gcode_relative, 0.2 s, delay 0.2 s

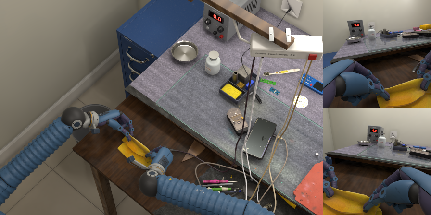R 602 335 19, 19 62 -76, 98 -14 13, 0, tips 16 25 145, 15 44 143, 6 37 68, -9 36 57. L 602 451 19, 14 -63 -76, -99 -6 -13, 0, tips 17 -33 145, 16 -51 141, 7 -37 67, -9 -35 58. Camera -44 -324 1731, 40 37 -84, 65 -76 -2

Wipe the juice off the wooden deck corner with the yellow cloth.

T1 G91 G1 X19.9 Y-0.1 Z-0.4 A0.0 B0.0 C0.0 S0.0
T2 G91 G1 X18.7 Y0.1 Z-0.6
